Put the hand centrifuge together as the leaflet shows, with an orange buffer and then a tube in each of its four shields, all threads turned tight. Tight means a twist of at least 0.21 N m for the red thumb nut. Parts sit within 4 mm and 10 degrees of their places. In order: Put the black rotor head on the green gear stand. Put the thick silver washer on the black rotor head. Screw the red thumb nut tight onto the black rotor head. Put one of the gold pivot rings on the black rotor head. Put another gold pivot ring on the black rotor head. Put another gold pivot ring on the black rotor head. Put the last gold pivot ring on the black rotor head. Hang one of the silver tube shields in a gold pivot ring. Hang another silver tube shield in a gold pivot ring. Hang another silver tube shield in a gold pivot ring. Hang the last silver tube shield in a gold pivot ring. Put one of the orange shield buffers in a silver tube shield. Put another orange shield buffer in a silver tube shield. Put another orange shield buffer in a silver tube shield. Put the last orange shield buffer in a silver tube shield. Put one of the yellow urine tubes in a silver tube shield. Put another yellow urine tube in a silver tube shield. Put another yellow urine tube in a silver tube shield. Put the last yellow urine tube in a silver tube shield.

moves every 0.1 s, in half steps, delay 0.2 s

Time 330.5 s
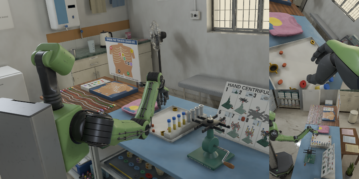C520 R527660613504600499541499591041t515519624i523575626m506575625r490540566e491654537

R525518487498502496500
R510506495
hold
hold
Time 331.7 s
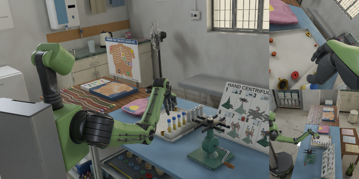C520 R534665609508600497542500591041t515519624i523575626m506575625r490540566e494656534

R490568505
R494574503500498500500
R497578500
R499574499
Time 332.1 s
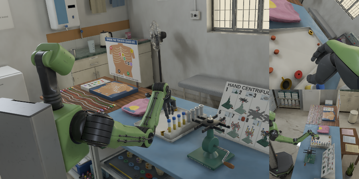C520 R532673610508600497541500591041t515519624i523575626m506575625r490540566e492660532

R500560500
R500546500t500504500i500494500m501496500
R499534501t500505500m501495500
R499530499i500493500m500495500
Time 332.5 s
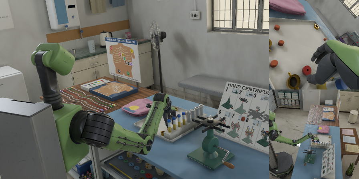C520 R532688610508600497541500591040t515519624i523574626m506574625r490540566e490667528

R500518500t500504500i500493500m500495500
Rt500504500i500493500m500495500
Rt500504500i500493499m500495500
Rt500499500i500498499m500495500
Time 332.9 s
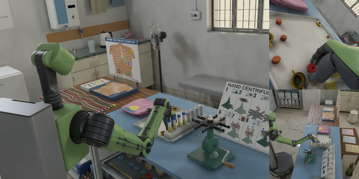C520 R532693610508600497541500591029t515524624i523566626m506569625r490540566e489669527

Rm500495500
Rt501502500i500498500m500499500
Rt501509498i500496499m500500499
Rt501513498i499495499m500498499r500500497
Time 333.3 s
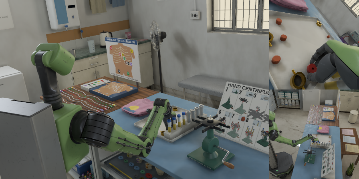C520 R532693610508600497541500591026t515523625i524563625m507563626r490540566e489668527

R499502501t500510498
Ri499494498m500496498r500500497
Rt501509498r500500497
R497502500
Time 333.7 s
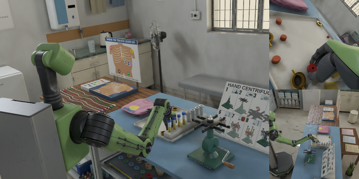C520 R532694610508600497541500591023t515526624i524563626m507564626r490540564e489668527

Rt501510498r500500497
Rr500501497
R499486501m499496499
R499464501t502511498r500501498
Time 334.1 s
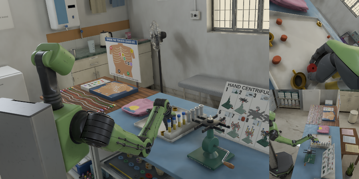C520 R532694610508600497541500591023t514525624i524562625m507564625r490540560e489669527

R501432501r500501498
R501406501m500495498
R511390499500502500500i499494498r500501499
R525386496500508500500t501511497
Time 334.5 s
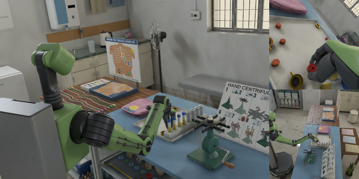C520 R532687610508600497541500591023t515526625i524563625m506564625r490542557e490666528

R547392486499514501500
R568404475496518502500t501512497
R583420462494518500500i499493498
R594432450493520499500
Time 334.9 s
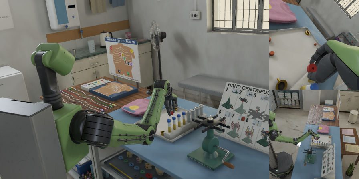C520 R539662608507600496547500588022t515526624i524563625m506563625r490543556e498651534

R599440441493522499500
R602444436493522499500
R600448431494522500500
R599450430497522500500
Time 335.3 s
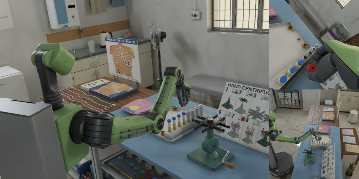C520 R555650600507599491557504582022t515526624i525562625m506563625r490543556e507642533

R598450427501522499500
R595450425503522497500
R593450425504522498500
R587450425507520498500
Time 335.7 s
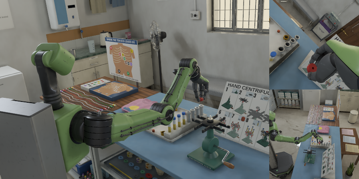C520 R575639586505599488570506572022t515526624i525562625m506563625r490543556e518629527

R573458434508518497500
R553468451507514495500
R530482473
R512492489501502499500
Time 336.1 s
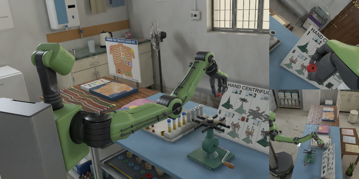C520 R595629570504600492580502560022t515526624i525562625m506563625r490543556e527617518

hold
hold
hold
R500500497 B500500503
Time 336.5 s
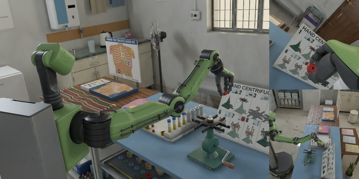C520 R597627568505600493581500558022t515526624i525562625m506563625r490543556e527616518

B500500510
R500500500 B500500521
R497500503 B500500532
R496500504 B500500542
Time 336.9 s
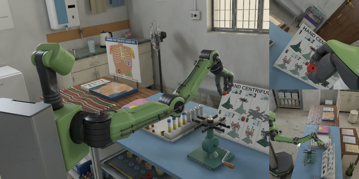C520 R596627570505600493580500560022t515526624i525562625m506563625r490543556e526616520

R496500504 B500500551
B500500560
B500500568
B500500574
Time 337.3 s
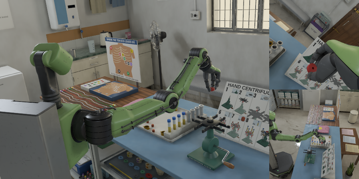C520 R585627590506600493574500568022t515526624i525562625m506563625r490543556e521617531

R496500502 B500500579
B500500582
B500500584
B500500585
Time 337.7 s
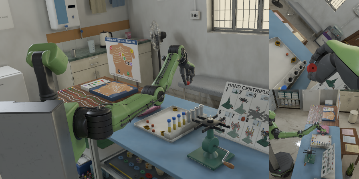C520 R557627623507600495558500581022t515526624i525562625m506563625r490543556e507617553

B500500585
B500500582
B500500577
R500498500 B500500572
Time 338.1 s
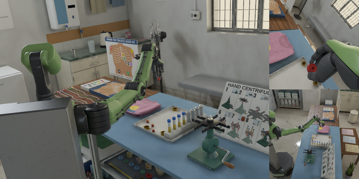C520 R512627657508600497534500594022t515526624i525562625m506563625r490543556e480617578

B500500566
B500500558
R501498499 B500500549
R503498500 B500500539
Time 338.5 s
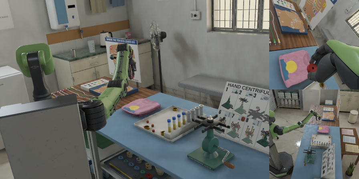C520 R477627672509600498517500599022t515526624i525562625m506563625r490543556e463617587

B500500529
R503498500 B500500518
R504498498 B501500507
B506500501
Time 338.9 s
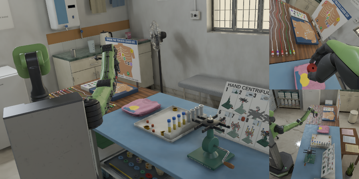C520 R452627679509600499504500600022t515526624i525562625m506563625r490543556e448617593

B514500499
B525500499
B535500499
B544500499
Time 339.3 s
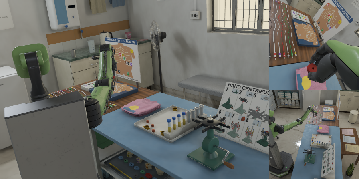C520 R450627681509600500504500600022t515526624i525562625m506563625r490543556e446617597

B552500500
B559500500
B564500500
B568500500
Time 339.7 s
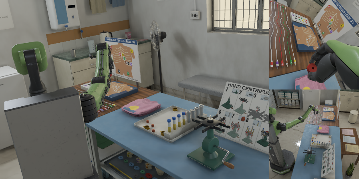C520 R442627699509600500504500600022t515526624i525562625m506563625r490543556e438617616

B572500500
B573500500
B573500500
B571500500
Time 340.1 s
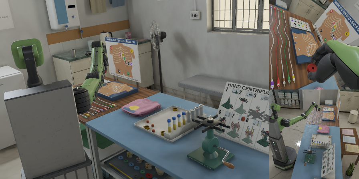C520 R432627721509600499504500600022t515526624i525562625m506563625r490543556e429617635

B568500500
Rt500512497i498493498 B563500500
B557500500
B550500500
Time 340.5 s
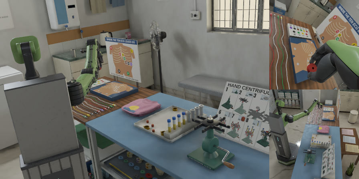C520 R420627748509600499504500600022t515526624i525562625m506563625r490543556e417617662

B542500500
B532500500
B522500500
B512500500
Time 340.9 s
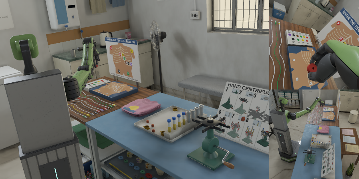C520 R411627767509600499504500600022t514526624i524562625m506563625r490543556e408617681

B504500498
B500500493
B500500486
B500500479
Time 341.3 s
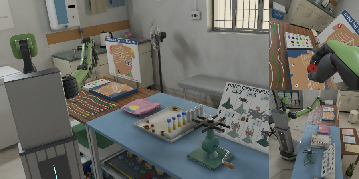C520 R408627773509600499504500600022t514526624i524562625m506563625r490543556e405617687

R501502501 B500500471
R503500500 B500500464
B500500457
B500500451
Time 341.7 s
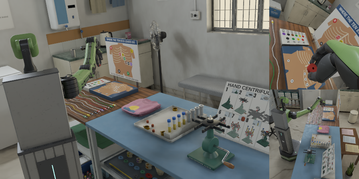C520 R422627770509600499511500599022t514526624i524562625m506563625r490543556e415617683

B500500445
R501500499 B500500439
B500500434
R503498497500502500500 B500500428
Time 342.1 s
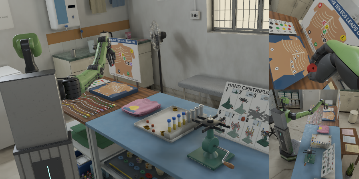C520 R447627761509600498523500597022t514526624i524562625m506563625r490543556e427617677

R501498499 B500500424
B500500420
R500500500500500500500t502513497 B500500418
B500500415
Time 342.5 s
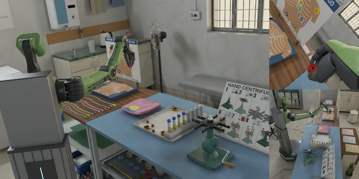C520 R484627741508600496542500591022t514526624i524562625m506563625r490543556e448617663

B500500413
B500500411
B500500410
B500500410
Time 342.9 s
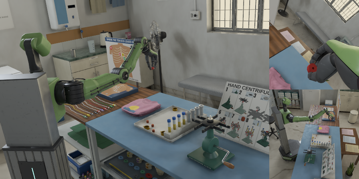C520 R526627704506600494565500576022t514526624i524562625m506563625r490543556e473617635

B500500410
B500500411
B500500413
B500500416
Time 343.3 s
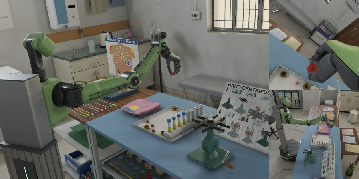C520 R556627659505600493582500557022t514526624i524562625m506563625r490543556e486617606

B500500419
B500500422
B500500426
B500500431
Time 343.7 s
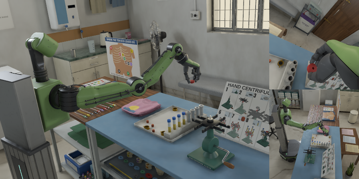C520 R570627617503600492592500538022t514526624i524562625m506563625r490543556e491617584

B500500436
B500500442
B500500448
R499500501 B500500455
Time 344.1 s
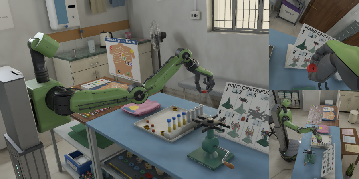C520 R576627571501600491599500517022t514526624i524562625m506563625r490543556e491616554

R499500504 B500500461
B500500467
B500500474
B500500482
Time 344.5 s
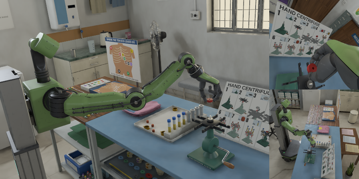C520 R575627546500600491600500504022t514526624i524562625m506563625r490543556e489617540

R499500504 B500500490
hold
hold
hold
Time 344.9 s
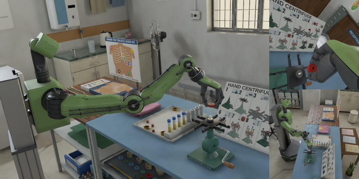C520 R574627536500600492600500500022t514526624i524562625m506563625r490543556e488617536

hold
hold
R499502501
R499508504500502500500
R499512504
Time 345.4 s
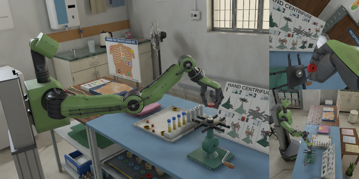C520 R574627536500600491600500500022t514526624i524562625m506563625r490543556e488617536

R499512504
R499510504500502500500
R499510504
R500512503501502501500
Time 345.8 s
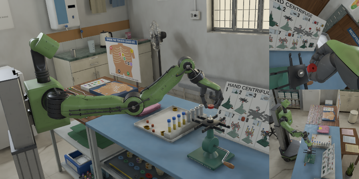C520 R573630537500600491600500499022t514526624i524562625m506563625r490543556e488619536

R500512503501502501500
R500512500500502500500
R497512500500502500500
R497512500500502500500
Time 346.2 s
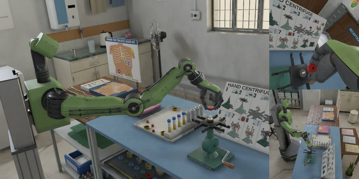C520 R573632538499600492600501497022t514526624i524562625m506563625r490543556e487621536

R499510501500502500500
R500512500500502500500
R500512500
R500512500500502500500
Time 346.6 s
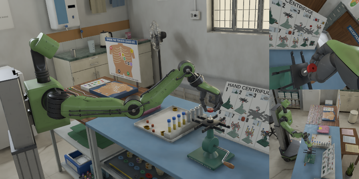C520 R573634538499600492600501496022t514526624i524562625m506563625r490543556e487623536

R499510501
R499512501501502501500
R499512501501502501500
R500512503500502500500
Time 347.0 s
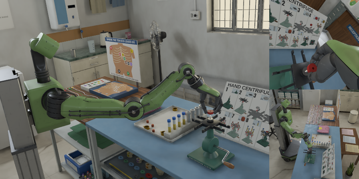C520 R573637538498600492600501494022t514526624i524562625m506563625r490543556e487625536

R500512503
R500512500500502500500
R500510500
R500512500500502500500
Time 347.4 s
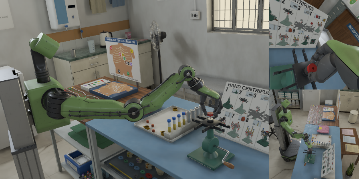C520 R573640538498600492600501493022t514526624i524562625m506563625r490543556e487627536

R500512500500502500500
R500512500500502500500
R500506500
hold
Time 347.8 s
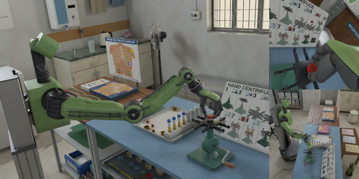C520 R573642538498600492600501491022t514526624i524562625m506563625r490543556e486629536

hold
R500504500504508498500t501508498i499496499m500497499
R499504499508516497500t500501500i500499500m500499500
R496504499511520497500t500499500i500501500m500501500
R496504496510518498500t501498500i500503500m500502500
